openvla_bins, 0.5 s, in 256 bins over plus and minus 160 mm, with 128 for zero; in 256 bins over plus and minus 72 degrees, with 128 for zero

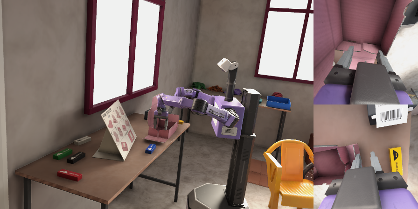R 98 77 2409, -46 86 23, 30 -9 95, 30. L 27 167 2094, -6 97 22, 94 13 -32, 72. Base. Camera 731, 9 -97 -23

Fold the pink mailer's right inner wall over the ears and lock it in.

120 127 92 131 127 143 192 128 128 128 128 128 128 195 128 128 128
